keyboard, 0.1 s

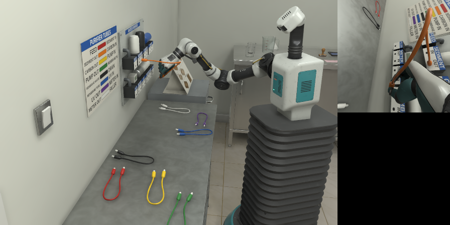R -34 593 1893, -43 86 28, -62 -6 -78, 2, tips 15 35 123, 16 59 124, 6 45 63, -10 43 56, -22 41 51. Base. Camera 1668, 0 40 92, 100 0 0

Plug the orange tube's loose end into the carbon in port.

> a1 r17 i4 q4 j3 x2
